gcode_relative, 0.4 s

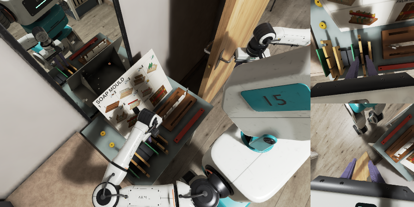R 305 -295 1086, 0 0 -100, 70 71 0, 48. L 377 217 936, 0 0 -100, 19 -98 0, 26. Base. Camera 114 339 1856, 39 -25 -89, -62 -78 -5

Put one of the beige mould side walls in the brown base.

T2 G91 G1 X-0.2 Y0.8 Z-33.4
